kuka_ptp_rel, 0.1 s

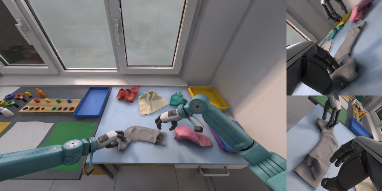R joints 42 33 -38 105 67 -78 -34, 464 -117 803, 0 0 -100, 21 98 0, 40, tips 15 19 124, 21 74 125, 4 75 126. L joints 50 60 -88 115 -15 -15 68, 422 132 733, 25 -29 -92, -59 71 -38, 26, tips 15 -25 124, 21 -67 126, 4 -66 125. Torso joints 242. Base. Head 0 43. Camera 178 0 1302, 73 0 -68, 0 -100 0

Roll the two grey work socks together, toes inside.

R: GRIP(39.8)
L: PTP_REL {A1 -1.55, A2 -0.09, A3 1.52, A4 -0.31, A5 -1.33, A6 0.60, A7 0.53}
L: GRIP(18.7)
L: SET_thumb({thumb_x 0.0, thumb_y -1.2, thumb_z -0.1})
L: SET_index({index_x 0.0, index_y 2.5, index_z 0.0})
L: SET_middle({middle_x 0.0, middle_y 1.5, middle_z 0.0})
